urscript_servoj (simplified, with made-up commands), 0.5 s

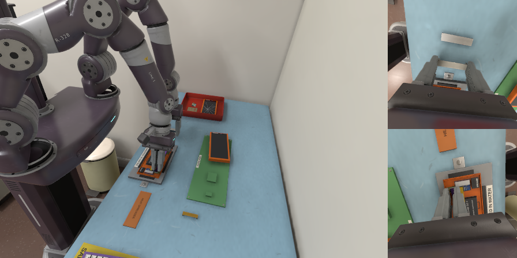R joints -37 24 30 102 -20 35 -31, 340 -28 34, -1 -25 -97, -100 8 -1, 10. L joints -2 13 35 119 0 13 -93, 333 182 31, 0 0 -100, 100 -8 0, 59. Torso joints 653. Base. Camera 494 -506 540, -7 82 -57, 99 13 7
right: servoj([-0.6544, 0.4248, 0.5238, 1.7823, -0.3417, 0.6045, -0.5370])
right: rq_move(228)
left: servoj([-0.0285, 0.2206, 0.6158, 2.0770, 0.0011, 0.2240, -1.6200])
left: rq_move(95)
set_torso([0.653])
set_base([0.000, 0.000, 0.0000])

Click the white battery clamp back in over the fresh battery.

right: servoj([-0.5742, 0.3454, 0.5166, 1.8483, -0.3522, 0.5918, -0.6123])
right: rq_move(120)
left: servoj([-0.1333, 0.1705, 0.5798, 2.1004, 0.0001, 0.2896, -1.5145])
left: rq_move(122)
set_base([0.000, 0.000, -0.0001])
